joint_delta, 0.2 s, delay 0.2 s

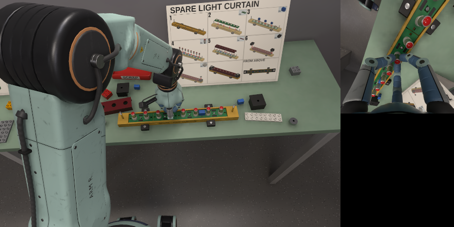R joints 22 20 113 6 39 -27, 397 -162 53, 1 1 -100, 100 0 1, 11, tips 0 -13 147, 12 7 147, -12 7 147. Torso joints 253. Base. Camera -29 -196 722, 53 5 -85, -3 -100 -7

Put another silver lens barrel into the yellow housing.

R500501501500497500508t500495500i504502500m496502500 B500500500
